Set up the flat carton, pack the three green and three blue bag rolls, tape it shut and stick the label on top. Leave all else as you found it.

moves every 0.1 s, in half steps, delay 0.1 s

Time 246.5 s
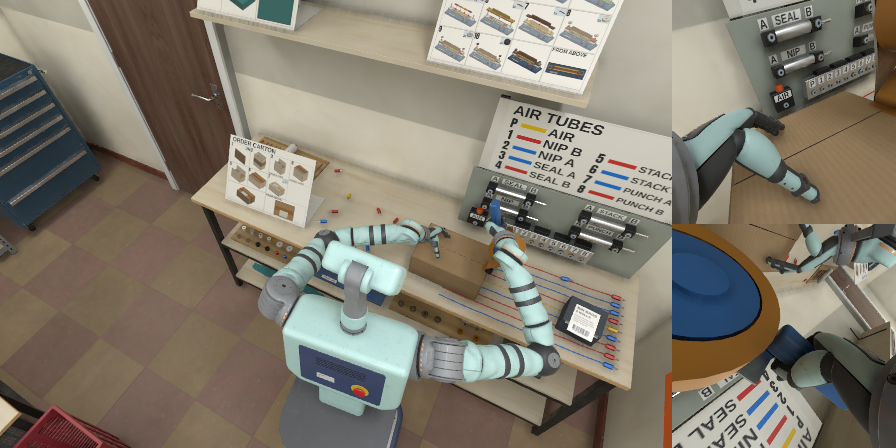C550 R625753460565504576426526562000t530552588i517531585m503527570e629777352 L587804469547586480448509415081t515511603i518413605m503411605e479775453

R463506523493502493500e493504535 L498510500502500500500
R460510526494500491500 Lt485499498
R456512528492500488500 Lt485499498
R451514529492500488500 Lt485499498m499504500
R449514530494500489500 Lt485499498m500503500
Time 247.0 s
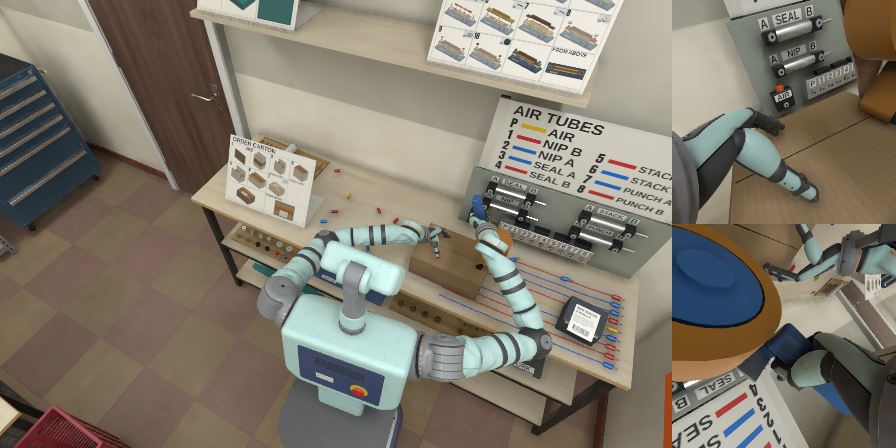C550 R614753467566503575430541559000t531553587i517531585m503526569e628775364 L587804469547586480449509414081t514510603i518412605m502411605e479774453

R449514530494500489500 Lt485499498
R452514527494500491500 L496508499
R468508518497500495500 L493492494503502496500t484499498m500503501
L491476486504504491500m501502501e480500510
L477478452506508469500m501498500
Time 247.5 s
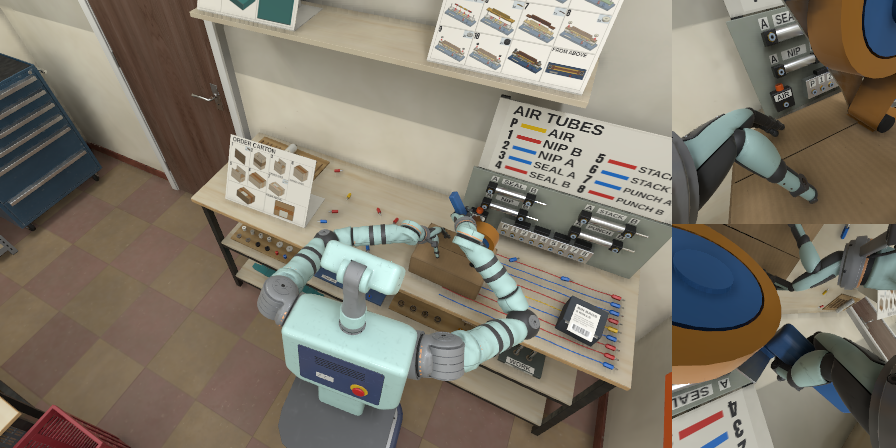C550 R603756473566500575436553556000t531552588i517531585m503526569e623775377 L586804469547586480449508414081t512510603i518412605m502412605e479775453

L460492414507512448500t504501501m501497500
L450508396507514438500t509501501
L452524396507514436500t512502501
L468528428503510454500m500499500
L485534464501506476500
